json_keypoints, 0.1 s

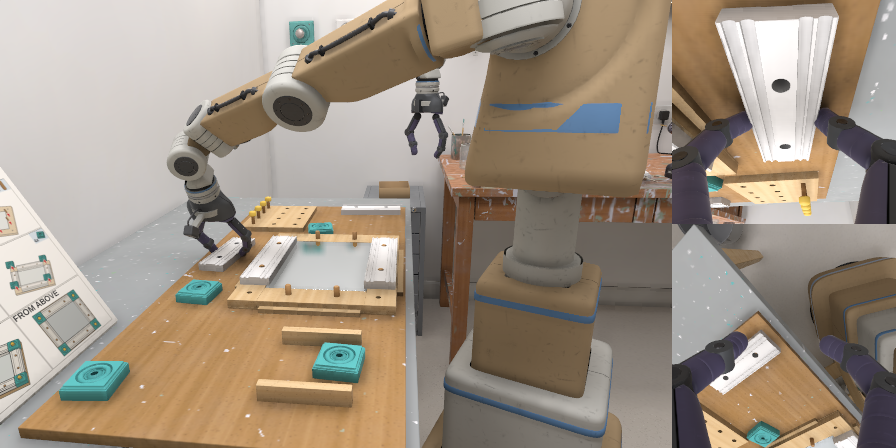R 356 -350 171, 0 0 -100, -95 30 0, 57, tips 0 -37 146, 0 36 147. L 580 172 32, 13 -41 -90, 95 30 0, 46, tips 0 31 146, 0 -31 146. Base. Camera -98 830 374, 51 -81 -30, -85 -52 -3
{"right": {"points": [356.1, -349.9, 290.6, 392.5, -361.4, 170.5, 319.2, -338.3, 170.7], "thumb": [0.0, -37.0, 145.9], "index": [0.0, 36.4, 146.6]}, "left": {"points": [564.0, 221.0, 140.7, 611.0, 181.6, 32.4, 548.1, 161.6, 32.5], "thumb": [0.0, 31.3, 145.7], "index": [0.0, -31.4, 146.0]}, "base": [0.0, 0.0, 0.000]}

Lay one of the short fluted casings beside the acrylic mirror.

{"right": {"points": [356.2, -349.8, 290.5, 392.5, -361.4, 170.5, 319.3, -338.4, 170.6], "thumb": [0.0, -37.2, 145.9], "index": [0.0, 35.9, 146.6]}, "left": {"points": [563.7, 221.2, 142.2, 603.5, 179.5, 33.9, 554.9, 164.1, 34.0], "thumb": [0.0, 13.8, 140.8], "index": [0.0, -6.3, 139.0]}}
